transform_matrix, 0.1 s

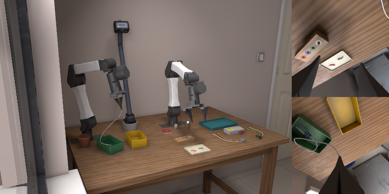R 233 -139 223, 32 15 -94, 26 94 24, 0. L 347 299 125, 36 -8 -93, 74 63 23, 75. Camera 1452 -561 608, -88 41 -24, 42 91 0
right matrix: -0.913 0.256 0.319 0.233 0.315 0.937 0.149 -0.139 -0.260 0.236 -0.936 0.223; gripper: 0.000
left matrix: -0.573 0.738 0.357 0.347 0.770 0.634 -0.076 0.299 -0.282 0.231 -0.931 0.125; gripper: 0.075

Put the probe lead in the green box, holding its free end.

right matrix: -0.891 0.300 0.341 0.239 0.371 0.914 0.165 -0.132 -0.262 0.273 -0.926 0.235
